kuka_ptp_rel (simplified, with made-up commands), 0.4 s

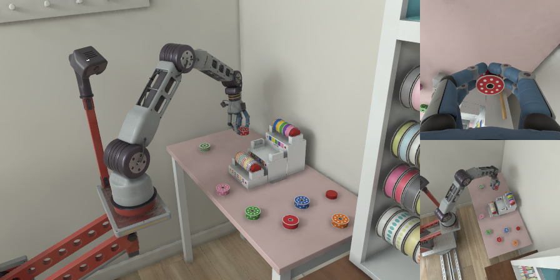R joints -24 41 82 -10 58 5, 902 222 123, 6 -14 -99, 91 41 0, 0, tips 18 -11 141, 18 5 139, -18 33 146, -18 -33 146. Torso joints 366. Base. Camera 84 -1174 856, 38 81 -44, 89 -45 -6

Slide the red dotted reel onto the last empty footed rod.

PTP_REL {A1 6.61, A2 3.28, A3 -12.15, A4 0.77, A5 8.52, A6 -1.45}
GRIP(0.6)
